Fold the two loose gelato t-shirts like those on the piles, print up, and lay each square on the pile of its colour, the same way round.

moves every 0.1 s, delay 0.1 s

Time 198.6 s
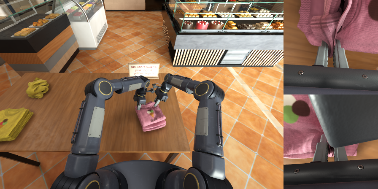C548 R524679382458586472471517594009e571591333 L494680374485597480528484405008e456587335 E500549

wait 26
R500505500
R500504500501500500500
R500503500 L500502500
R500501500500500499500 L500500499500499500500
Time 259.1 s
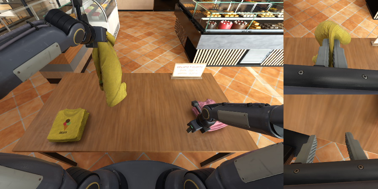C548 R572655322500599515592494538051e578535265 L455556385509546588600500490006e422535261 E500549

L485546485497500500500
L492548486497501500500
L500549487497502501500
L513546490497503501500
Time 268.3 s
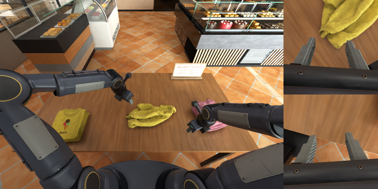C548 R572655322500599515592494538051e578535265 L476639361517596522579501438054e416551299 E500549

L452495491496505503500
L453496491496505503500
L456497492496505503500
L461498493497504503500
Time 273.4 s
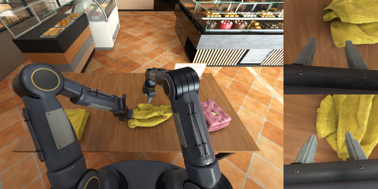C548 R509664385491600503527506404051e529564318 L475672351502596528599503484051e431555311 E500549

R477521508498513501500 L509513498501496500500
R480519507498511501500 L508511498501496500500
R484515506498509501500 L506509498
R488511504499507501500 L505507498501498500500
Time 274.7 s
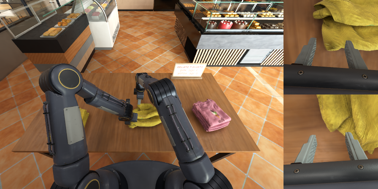C548 R495677390490600500500500400051e519580324 L480681350500596529600502493051e439559317 E500549

hold
hold
R500503499 L500503499501499500500
R500508499 L501507499
R500514500 L501512499500498499500
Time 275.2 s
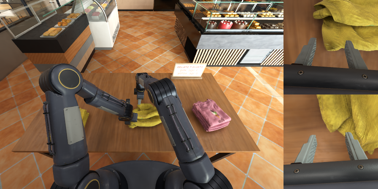C548 R495678390490600500500500400051e519581325 L480682350500595530600502494051e440560318 E500549

R500517501 L501514500500497499500
R499519500 L500516500500497499500
R499518500 L501516500500498499500
R499518500 L500516500500498499500
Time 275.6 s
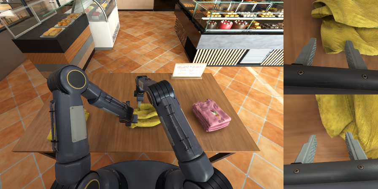C548 R495685391490600500500500400051e519585326 L480687350500596529600501497051e442564321 E500549

R500518501 L500515500500497499500
R500515500 L500513500
R500510500 L501509500
R500506499 L501505499500499500500
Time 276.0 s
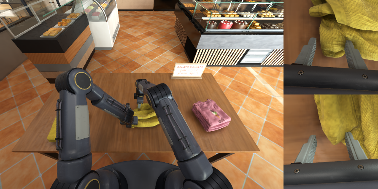C548 R495692391490600500500500400051e518590328 L480693350500596529600500500051e443569325 E500549

hold
hold
hold
R500499499500500500490 L500499499501500500490
hold
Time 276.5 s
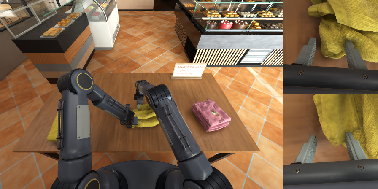C548 R494694391490600500500500400051e518592328 L480695351500596529600500501051e443570326 E500549

L501500499
L501500499
hold
hold
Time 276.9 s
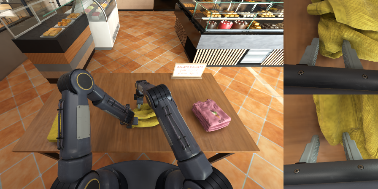C548 R494694391490600500500500400041e518592328 L480695351500595530600500501041e443570326 E500549

R501499499500500500492 L500500499500500500492
L501500499
R501499499500500500492 L501499499500500500491
L502499499
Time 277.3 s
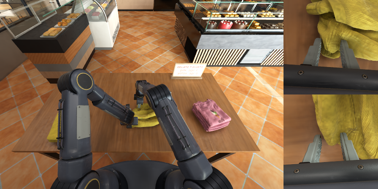C548 R494694391490600500500500400033e518592328 L480695351500595530600499501033e443570326 E500549

R500499499501500500490 L502500499500500501492
hold
R500499499500500500494 L501499499500500500493
L501499499
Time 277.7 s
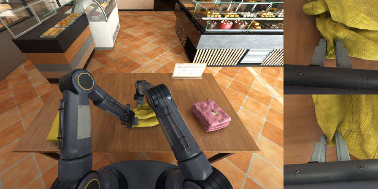C548 R494694391490600501500501400015e518591328 L481695351500595530600500501017e444570326 E500549

R501499499500500500495 L501500499500500500495
L502500499500500500495
hold
hold
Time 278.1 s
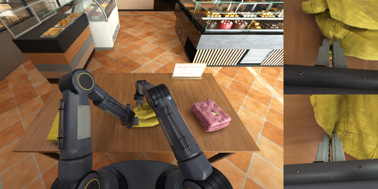C548 R494694391490600500500500400004e518591328 L481695350500596530600500501005e444570326 E500549

hold
L501500499500500500490
hold
hold
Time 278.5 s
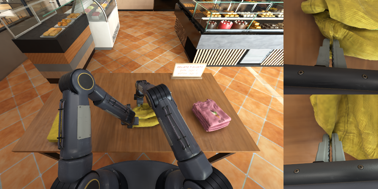C548 R494694391490600500500500400004e518591328 L482695350500596529600500501004e444570326 E500549

hold
R500494500 L500495499500501501500
R500489501 L500488499500502501500
R500482502501500500500 L500481499500503501500
R501477502502500500500 L500476498500504501500
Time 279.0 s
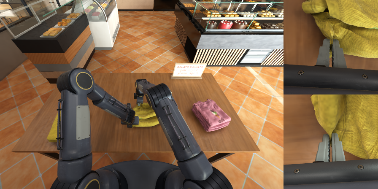C548 R494691392490600500500500400004e518590328 L481692350500596529600501499004e444568324 E500549

R502471502502500500500 L500470498500506502500
R502465503502500500500 L500464498500507502500
R503460504503500501500 L499458499501508502500
R506455505505500502500 L498454499501510503500
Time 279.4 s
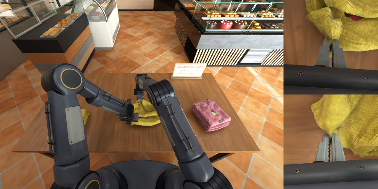C548 R495678394490599504500504400004e519583325 L481678350500596529599503490004e441559317 E500549

R509453505507500503500 L497453500502513503500
R513451506509501504500 L495451502503515503500e474481468
R517453507510501505500 L493453503504516503500e473484468
R520454507510500505500 L491455504504516503500
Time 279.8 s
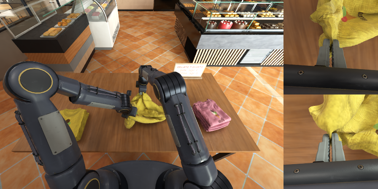C548 R499659396485598514499514401004e524569320 L480658351502594533596507472004e432549304 E500549

R521455508509500505500 L490456506504516503500
R522456507509500504500 L490456507504516502500
R522454507510501504500 L490455507505516502500
R522455506510501505500 L491456507505516503500
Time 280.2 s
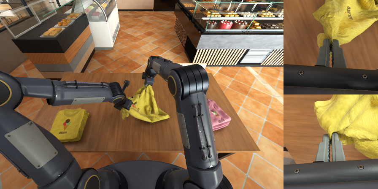C548 R509638400478593529497529404004e535554311 L475638354508592538585513450004e421542287 E500549

R522455504509500504500 L490455509506516505500
R523455501507500504500 L490455510506517505500
R523456497506500503500 L489455511507517505500
R524455495506501503500 L489454513508517505500
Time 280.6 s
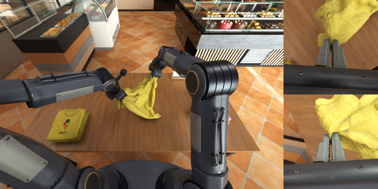C548 R518619401473588539495540408004e545546303 L470619358512589543570523433004e418539275 E500549

R523456491507500503500 L489456514508516506500
R523455489507500504500 L489455516507516506500
R522456488507500503500 L491454517507516505500
R519457488506501503500 L492455518508516505500
